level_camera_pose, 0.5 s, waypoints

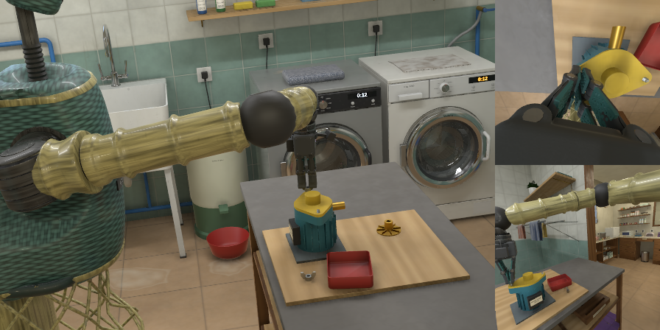R 96 756 1798, 0 100 0, -12 0 -99, 3. Camera 934, -3 36 93, 100 9 0
R524689699500600500488500401003

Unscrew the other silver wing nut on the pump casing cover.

R524689700500600500576501435000
